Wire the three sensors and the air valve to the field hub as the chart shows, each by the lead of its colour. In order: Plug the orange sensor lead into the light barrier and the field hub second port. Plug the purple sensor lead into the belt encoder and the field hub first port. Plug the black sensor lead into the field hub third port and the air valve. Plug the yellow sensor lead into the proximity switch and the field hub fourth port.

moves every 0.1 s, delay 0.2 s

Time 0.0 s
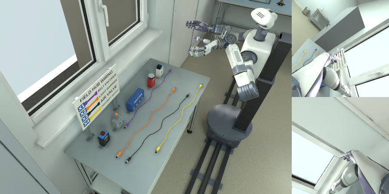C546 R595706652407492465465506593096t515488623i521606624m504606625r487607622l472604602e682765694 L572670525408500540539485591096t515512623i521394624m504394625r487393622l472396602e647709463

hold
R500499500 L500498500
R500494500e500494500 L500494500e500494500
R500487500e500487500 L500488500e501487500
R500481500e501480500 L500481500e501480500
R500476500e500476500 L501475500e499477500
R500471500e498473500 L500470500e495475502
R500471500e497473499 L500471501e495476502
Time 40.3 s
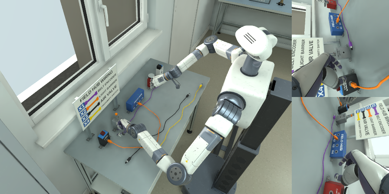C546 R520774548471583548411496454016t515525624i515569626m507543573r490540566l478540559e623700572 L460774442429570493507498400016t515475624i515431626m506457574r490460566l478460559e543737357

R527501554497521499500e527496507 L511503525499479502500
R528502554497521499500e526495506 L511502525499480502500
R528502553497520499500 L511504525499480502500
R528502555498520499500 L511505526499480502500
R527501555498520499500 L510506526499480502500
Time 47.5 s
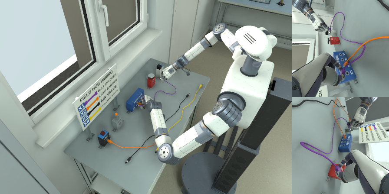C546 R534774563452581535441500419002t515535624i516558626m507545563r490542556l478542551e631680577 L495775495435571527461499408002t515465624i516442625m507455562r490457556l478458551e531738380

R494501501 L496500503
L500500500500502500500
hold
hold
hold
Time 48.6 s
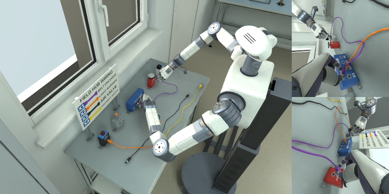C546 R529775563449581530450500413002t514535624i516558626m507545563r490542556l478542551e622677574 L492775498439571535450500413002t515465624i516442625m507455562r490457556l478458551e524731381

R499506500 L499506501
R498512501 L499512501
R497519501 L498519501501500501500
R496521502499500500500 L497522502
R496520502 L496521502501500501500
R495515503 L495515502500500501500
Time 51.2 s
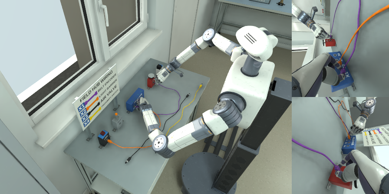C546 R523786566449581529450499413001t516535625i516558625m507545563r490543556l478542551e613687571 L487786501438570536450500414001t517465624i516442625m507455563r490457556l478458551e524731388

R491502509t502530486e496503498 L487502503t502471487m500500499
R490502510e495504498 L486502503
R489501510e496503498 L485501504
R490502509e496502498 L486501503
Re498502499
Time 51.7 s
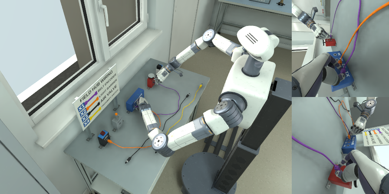C546 R522785567449581529451500413001t517536624i517558625m507545563r490543556l478542551e612688570 L485786501438570536449500414001t517464624i516442625m507455563r490457556l478458551e522729389

hold
hold
hold
R495501505t500529487 L493502501
R498501502 L496501500
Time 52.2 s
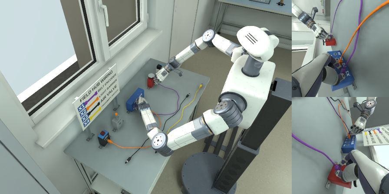C546 R522785567449581528451500413001t517536624i517558625m507545563r490543556l478542551e612688570 L485786502438570536449500414001t517464624i516442625m507455562r490457556l478458551e522730389

R500501499 L500501499
R503501497 L503501499
hold
hold
L502500499
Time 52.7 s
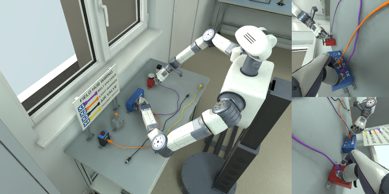C546 R522786567449581529450500413001t515536624i516558625m507545563r490543556l478542551e615688571 L485786502438569536450500413001t516464624i516442625m507455562r490457556l478458551e524731388

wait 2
R501500499t501516495i503483494 L501500500t501485495i503516494
R500500500t500501500i500499500 L499500500t500499500i500500501
Rt500498500i500502500 Lt500502500i500498500
R499500500t500496500i499504500 L499500500t500504500i499496500
Rt500493499i499506499m500500502r500499502l500499501 Lt499506500i499494499m500500502r500501502l500501501
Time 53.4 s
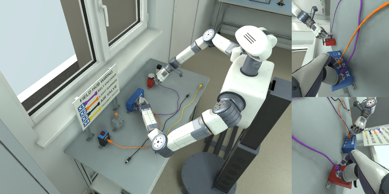C546 R523785567449581529450500413004t515534625i516560626m507545563r490543556l478542551e615688571 L486786501437569536450500413004t516466625i516440626m507455562r490457556l478458551e523731388

R500498500i499506499m500497504r500500504l501498505 L500498500i499494499m500503504r500504503l500500503
R506489497t500497500i499503500m500499505r500499504l500499503 L505490497i500497500m500500506r500501505l500501504
R512480493500502500500m500499508r501497504l501498506 L511480492t500501500m500502506r500501504
R517476490500509500500r500498504 L515473483500495500500m500500507r500499505l501502504
R521478487500517500500t500497500i500503500r500498504 L514471473500489499500t500504500i500497500r500501505
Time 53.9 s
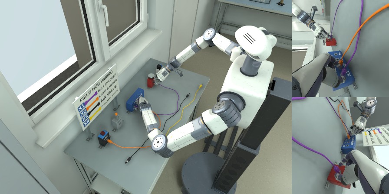C546 R524782566449581530450500414012t515528624i515566625m507543568r490541561l478540555e617684572 L487783500438569536450499413012t515472624i515434625m507457568r490459560l478459555e524731386

R524482485500521500500m499500502r500500502l500500502 L508478463501484499500i500497500m499499504l501501503
R526487484500522500500m499500502r500500502 L500486457501482499500t500503500r500500502
R528492485500521500500i500501500 L496496455500481499500r500500501l500500502
R528496486500521500500r500500502e534524501 L493500455500481499500l500500501
R528499487501522500500 L492503455500481499500
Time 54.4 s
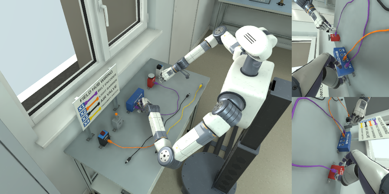C546 R536774559461581544425500434016t515525624i515569626m506543574r490540565l478539559e637688577 L490773482432570520472501404017t515475624i515431626m506457574r490460565l479461559e533736370

R528501486501522500500 L491502455500481499500
R528502485501522500500 L491502454500481499500
R528502486500522500500 L492502454500481499500
R528502486500522500500 L492503454500481499500
R529502487501522500500 L492502455500481498500
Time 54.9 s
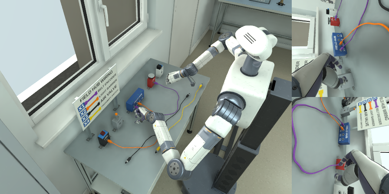C546 R551774553479581555406500465016t515525624i515569626m506543574r490540566l478539559e646698576 L485774459431572499503502400017t515475624i515431626m506457574r490460566l479461559e544739358

R528502486501521500500e495514496 L491502455500481498500
R528503486501521500500e492515495 L491502455500481499500
R528503486501522499500e489517494 L491503454500481499500
R528503486500522499500e490519493 L491502455500481499500
R528504487500522499500e489520492 L490501454500481499500
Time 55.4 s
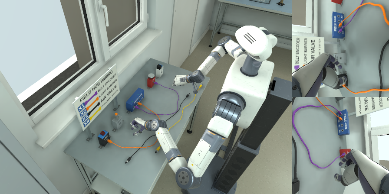C546 R565775546500580559400500501016t515525624i515569626m506543574r490540566l478539559e644705573 L481776437436574478534502406017t515475624i515431626m506457574r490460566l479461559e552738349

R528506487501521499500e489521491 L491502455500481499500
R527510488501522499500e488523489 L491504454500481499500
R524514489501522500500 L491508455500481498500
R518521491501522500500 L491517460499481498500
R512526494501521499500 L493526468499482498500
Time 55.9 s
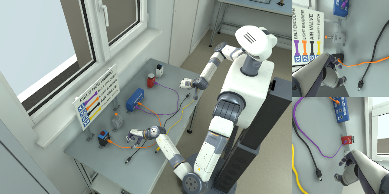C546 R579779540521581555407500536016t515525624i515569626m506543574r490540566l478539559e640715569 L477777414448576460562502422017t515475624i515431626m506457574r490460566l479461559e559736343

R505526497500518499500 L496531482500485499500
R502521500500514499500 L497527493500488500500
R500512501500508500500 L499517500500493500500
hold
hold
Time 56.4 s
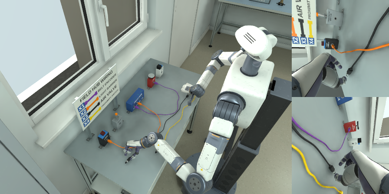C546 R583788538535580548419500559016t515525624i515569626m506543574r490540566l478539559e636725563 L475789405459576450578500437017t515475624i515431626m506457574r490460566l479461559e563742347

hold
R499504498t500503500i500497500 L502504500500501500500t500497499i500503499
R499509497t501508498i501492498m500500499r500501499l501500499 L503509500500502500500t500492498i500508498m500500499r500500499l500500499
R499512497501500499500t500503499i500497499m500500501r500501500l501500500 L503513500499502500500t500498500i500502500m501500500r500500501l501500500
R500512499t501507498i501493498m500500499r500501498l500500499 L501512500499502500500t500494499i500505499m500500498r500500499l500500499
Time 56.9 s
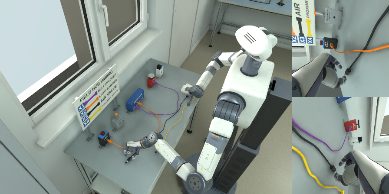C546 R583791538536580548420500560012t515527624i515566625m506543574r490540566l478539559e635726562 L476791405460576450578500437012t515472624i516434625m506457574r490460566l479461559e564744348

R500509500t500500501i500499501m500500501r500500501l500500501e496502498 L501509500t500500501i500501501m500500501r500500501l500500501
R500506500 L500506500t500498501i500503501
Rt499500501i499500501 Lt500499501
Rt500503500i500497500 Lt500497500i500505500
Rt500504500i500496500 Lt500495500i500506500
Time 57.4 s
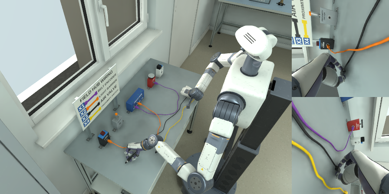C546 R583794538537579549420500560007t515530624i516563625m506543574r490540566l479539560e634728561 L476795405459576450577499436007t515469624i516437626m506457574r490460566l479461560e565744349

Rt500504500i500496500 Li501506500
Rt500503500 Lt500499500i500503499
Rt500503499i500496499r500500499 Lt501493498i502508497m500500499r500500499l500500499
Rt501509497i502490496m500500497r500500497l500500498 Lt501486495i502514494m500500497r500500497l501500497
R500496500500499500500t502515495i503484494 L500495500t502482493i503516493
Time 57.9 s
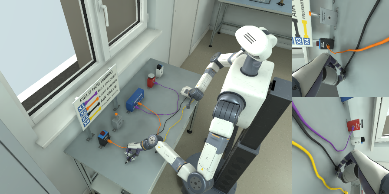C546 R583794538537579548420500560003t515534624i516560626m506543574r490540566l479539560e634728561 L476795405459576450577500436003t515467625i516442626m506457574r490460566l478461560e565744349

R500486500500497500500t502516495m500500497r500500497l501500497 L501484500500501500500m500500497r500500497
R500476500500493500500i502485494m500500497r500500497 L501470503500504500500t502483494i503516494m500500497r500500497l501500497
R500470501500486500500m500500497r500500497l501501497 L503459508500510500500m500500497
R499468505500481500500m500500497r500500497 L506458519500515500500i502517494m500500497r500500497
R496470511500479500500t502516494m500500497r500500497l500500498e518466521 L511466532500517500500m500500497r500500497l500500498
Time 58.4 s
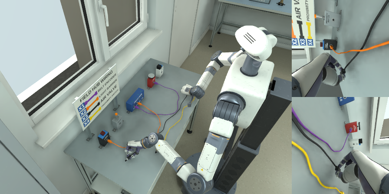C546 R583788538533580551417500555001t515535624i516558625m506543570r490540562l479539556e635726562 L477787405457576451575500434001t515465624i517442625m506456570r490460562l479461556e564742347

R492475517500479500500m500500497r500500497l500500498 L514480544500518500500
R489481523500479500500 L515490550500518500500m500500497r500499497l500500498
R487488526499479500500m500500497r500501498l500501498 L515497552501518500500
R486493528499479500500 L515499552501518499500
R486497530500478500500 L515500552500518499500m500499498r499499499l500499499
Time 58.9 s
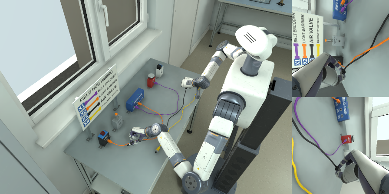C546 R579776545514579559403500523001t515535624i516558625m506544566r491540558l479540553e644711571 L482775424445576465553500415001t515466624i516442626m506456566r491460558l479461553e558738345

R485499530500478501500m500501498r499501499l500501499 L515500551500518500500
R485500531499478501500 L515500552500518500500
R485500530499479501500 L515500551501518500500m500500499r500499499l500499499
R485500531499479500500r500501499 L515499552501518500500
R484500531500478500500 L515500551501518500500
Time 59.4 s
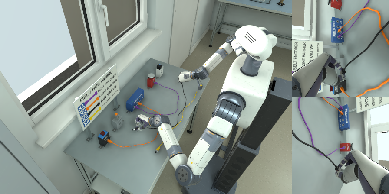C546 R571775559492579560401500487002t515535624i516558625m506545563r490542557l478542551e658697575 L489775450437576483525499403002t515466624i516442626m506455564r490459557l479460552e552742356

R484500531500478500500 L515499551500518499500
R485500531499478500500 L514500551500518499500
R485500531499479500500 L514499552500518500500
R485500531499479501500 L514500552501518500500
R484500530499479501500 L515499551501518500500
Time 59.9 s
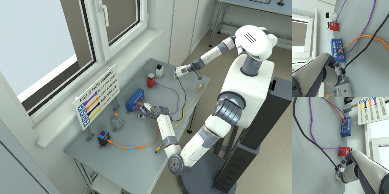C546 R562775575470580553413501450002t515535624i516558625m506545563r490542556l478542551e663689576 L497775478435576504492499400002t515466624i516442626m506455563r490458556l478459551e542744372

R482499531499478501500 L514499551501518499500
R482498532500478500500e459478504 L513500551500518499500e488496521
R481499531500478500500 L510500552500518500500e480489539
R484502526500480499500 L506501548500517500500
R484502519500484500500e474511498 L496501538500514500500
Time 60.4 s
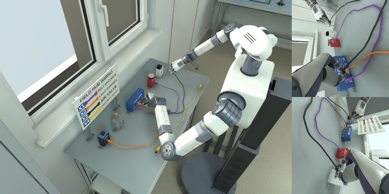C546 R554774588454579540434500425002t515535624i516558625m506545563r490542556l478542551e650679578 L503775501439576522466500406002t515466624i516442626m506455563r490458556l478459551e536743386

R488502511500489500500e484511498 L492502524500510499500
R494502504e492508499 L493501510
R498500500e497503500 L498500502
hold
hold
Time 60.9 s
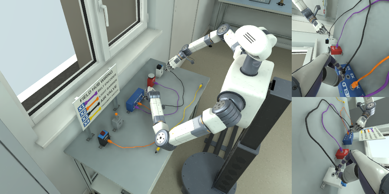C546 R548775595447580530451500413002t515535624i516558625m506545563r490542556l478542551e639683578 L502776515444576532450500413002t515466624i516442626m506455563r490458556l478459551e528737399

hold
hold
hold
R500501501
hold
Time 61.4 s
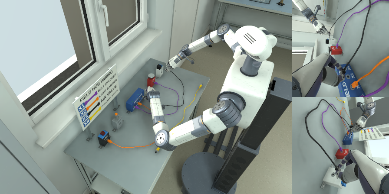C546 R548775595447580530450500413002t515535624i516558625m506545563r490542556l478542551e639683578 L502775515444576532450500413002t515466624i516442626m506455563r490458556l478459551e528737399

hold
hold
R499505500 L500506500
R499511500 L499512501
R499519500500501500500e498517498 L499519501500501500500
R498522501e497520497 L498522503
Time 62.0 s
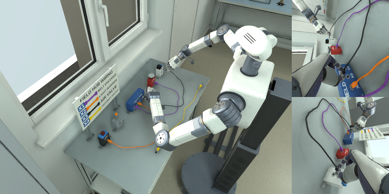C546 R548777595447580530450500413002t515535624i516558625m506545563r490542556l478542551e638684577 L502777515444576532450500413002t515466624i516442626m506455563r490458556l478459551e529737399

R497520502500501500500 L498521503
R496514503500501500500 L497516503
R495508503 L495509503
R495504503 L494504503
R495501502 L495500503
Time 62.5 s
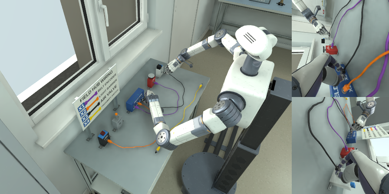C546 R546785596448580531449500414002t515535624i516558625m506545563r490542556l478542551e636691576 L501786516444576532450500414002t515466624i516442626m506455563r490458556l478459551e530738401

R497500502 L497500502
R497500502 L497500502
R497500502 L497500502
R496500502 L497499502
R496500502 L497500502
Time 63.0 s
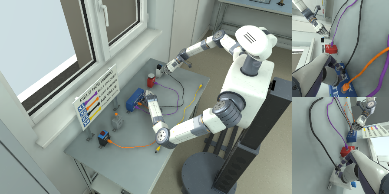C546 R544786597448580531449500414002t515535624i516558625m506545563r490542556l478542551e634693576 L499786517444576532450500414002t515466624i516442626m506455563r490458556l478459551e529737403

R497500502 L497500501
R497500502 L496501501
R496500503 L496501501
R496500503 L495501502
R496500503t500515495r500501500
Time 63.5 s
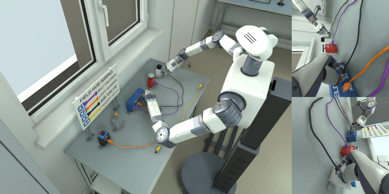C546 R543786598448580531449500414001t516535624i516558625m506545563r490542556l478542551e632693575 L498786518444576532450500414002t516466624i516442625m506455563r490458556l478459551e529737404

hold
hold
hold
R496501504t500519493i503482493 L495501501t502480493i504520492r500499500l500499500
R494501505t502527488i505474488 L493501501t503472488i506528486
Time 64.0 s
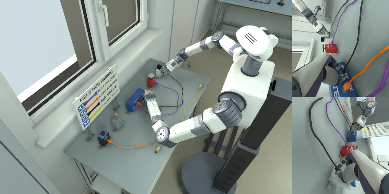C546 R543786598448580531449500414002t516535624i516558625m506545563r490543556l478542551e631693575 L497786518444576533449500414002t516466624i516442625m506455563r490458556l478459551e529736405

R493501506t502528487i505473487 L491501502t503471487i505529485
R492501507t502528487 L491501503t502471487i502530484
R491501508i505472486 L489501503501500501500
R490501508 L488501503
R489501508 L486502503
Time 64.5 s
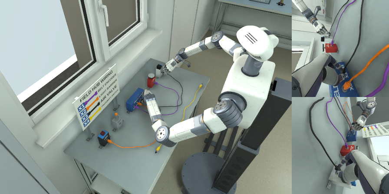C546 R543786599448580530449500414000t516536623i517558625m506545563r490543556l478542551e630694575 L497786519444576533449500414001t517465624i516443625m506455563r490457556l478458551e528736405

R489502509 L485502504
hold
hold
R491502508
hold
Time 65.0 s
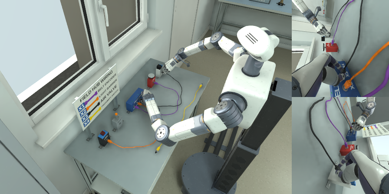C546 R541786599448580530449499414000t517537623i517559625m506545563r490543556l478542551e628695574 L495786519444576534449500414001t517465624i516442625m506455563r490457556l478458551e528735406

hold
R495502505 L493502501
R498501502 L497502500
R501501499 L500502500
R503500497 L503501499
R503500497 L503501498
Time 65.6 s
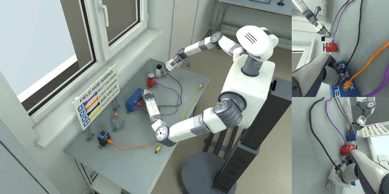C546 R542786599448580531449500414000t516536623i517559625m506545563r490543556l478542551e629695574 L495786519444576534449500414001t517465624i516443625m506455563r490457556l478458551e528735405

Rt504527488
hold
L502500499
hold
Rt502514495i502485494 Lt501485495i503516494
R500500499t500501500i500500501 L500500500t500499500i500500501
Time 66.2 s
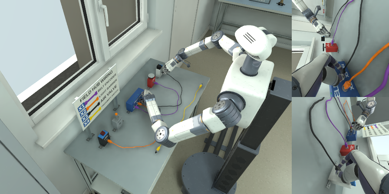C546 R542786599448580531448500414001t515536623i516559625m506545563r490543556l478542551e631694575 L496786519444576533450500414001t515465624i516443625m506455563r490457556l478458551e528736405

R499500500t500498500i500502500 Lt500502500i500498500
Rt500496500i500504500 L499500500t500504500i499496500
R499500501t500496499i500504499 L499500500t500506500i499494499m500500502r500501502l500501501
R500499501 L499499500i499494499m500503504r500503503l501502505
R504493498t500497500m500500502r500499502l500499502 L503493498t500503500i500496499m500501507r500502506l500501503
R510483495t500498501m500499507r500500504l500499503 L508484495i500499500m500500504r500501504l501501506
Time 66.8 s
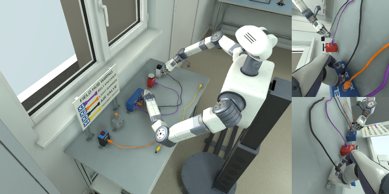C546 R542786599448580531449500414007t515531623i516563625m506545563r490543556l478542551e630694575 L496786519444576533449500414009t515470624i515437626m506455564r490458557l478459552e528736405

R516476491500504500500m500500506r500499504l501497504 L515476488500497500500m500500503r500500503l500501504
R522474488500512500500t500499501i499500500m500500503r500497504l501499505 L520472478499491499500m500500502r500500502
R527479484500518500500t500496500i499504500m500498504r500497504l500500503 L521475468500485499500t500503500i500497500r500500502l500500502
R531483482500521500500t500496500m500499505r500498504l500500503 L517483461500481499500m500500502r500500502
R533490482500521500500m500500505r500500502 L513492456500480500500m500500502r500500502l501500501
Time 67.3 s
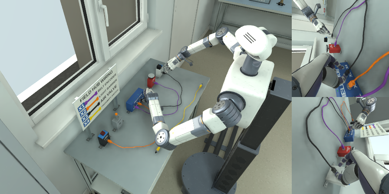C546 R548777596451580536441500420011t515529624i515565625m506544568r490540561l479539556e645684578 L501777513442576529456500410012t515472624i515434626m507457570r490460563l478461558e531739396

R533495483500521500500m500500502r500500502 L511498455500480500500m500500502r500500502
R533500483500521500500m500501501l500500501 L510501454500480499500m500500502
R533502483500520500500r500501502 L510503454500479499500
R534503484500521500500 L510503454500479499500m500499502
R534502484500521500500 L510503454499480500500
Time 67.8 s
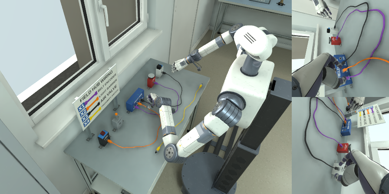C546 R565773588467579551416500445016t515525624i515569625m506543574r490539565l478539559e665683576 L507774491437577510487501401016t515475624i515431625m507457573r490460566l479461559e544748381

R534502484500521500500 L509502454499480500500
R533501484500521500500 L509503454499480499500
R532502485500521500500 L509503454500480499500
R533503484500521500500 L509503454500479499500
R534503485500521499500 L509503453499479499500
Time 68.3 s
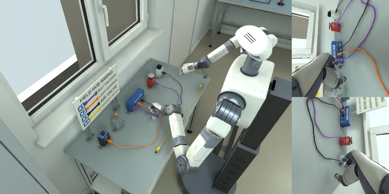C546 R582774580486580559403500477016t515525624i515569625m506544574r490540566l478539559e676685572 L512775468438578489520502402016t515475624i515431625m507456574r490460566l479461559e558752368

R533502484500521499500 L509503454499480499500
R533502485500521499500 L509503454499480499500
R533503485500521500500 L509503454499480499500
R533506485500521499500 L508504454499480499500
R532509485500521499500 L508506454500480499500
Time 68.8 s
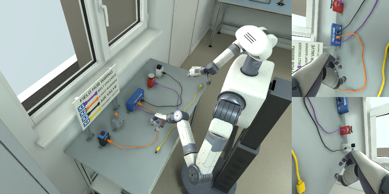C546 R599775573507580560401500512016t515525624i515569625m506544574r490540566l478539559e679686571 L516775445447579470551501414016t515475624i515431625m507456574r490460566l479461559e571752358

R528516487501521499500 L508513458500480500500
R522524491501521499500e472521506 L507523463499480499500
R513528495500519499500e467523506 L504530474499481499500
R505526499500516500500e469521504 L501530487499485499500
R500519500500511500500 L500524497500490500500
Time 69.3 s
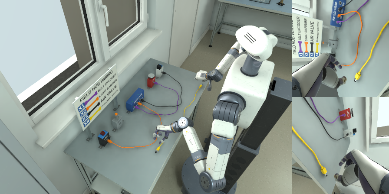C546 R613783566527580554411500546016t515525624i515569625m506544574r490540566l478539559e670693573 L520782424461580454577501436016t515475624i515431625m507456574r490460566l479461559e584750352

R500510500 L500512501500495500500
R500503499500502499500
hold
hold
R500505501500499500500t500504500i500496500 L500505500t500496500i500505500
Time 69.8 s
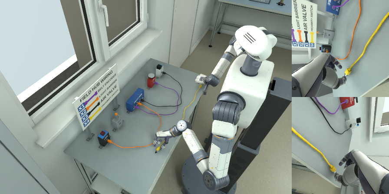C546 R614789566535580550418500557016t515525624i515569625m506544574r490540566l478539559e664698574 L521789422467580449584500446016t515475624i515431625m507456574r490460566l479461559e586752355

R500509501500498500500 L500509499
R501512501500497500500i500496500 L500512499t500500501i500501500
R501512500500497500500r500500499 L500511499t500495499i500505499m500500499
R501509500t501507498i501492498m500500498r500500498l501500499 L500510500t500496500i500505500m499500500
R500506500t500503500i500496500m500500501r499500500l501500500 L500506500t500495500
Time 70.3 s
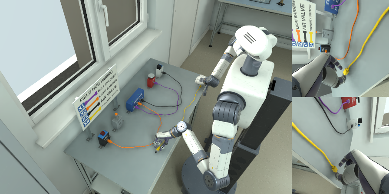C546 R614792566533580551416500555011t515529624i515565625m507544574r490540566l478539559e663699574 L521792421467580449584500446013t515473625i515434625m507456574r490460566l479461559e587752355

Rt500502501r500500501 L500503500i500504500
Rt500497501i500499501l500500501 Lt500496500i501505500
Rt500496501i500497501 Lt500495500i501505500
Ri500496500 Lt500498499i500502499
Rt500498500i501495500 Lt501492498i501508497m500500499r500500499l500500499
